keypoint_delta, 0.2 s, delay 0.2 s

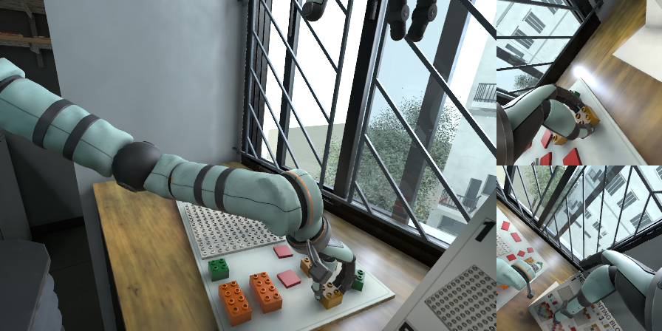R 84 -47 210, 0 100 0, 88 0 48, 81, tips 13 -10 103, 18 89 104, 3 90 105. L 152 326 327, 0 100 1, -90 0 -43, 28, tips 13 -19 104, 20 -61 105, 5 -60 105. Camera 356, 2 33 94, 100 -5 0

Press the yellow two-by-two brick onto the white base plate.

R500500500500500500500500500t500500500 L500500500516500507484500492t502479494i499512497m500512496
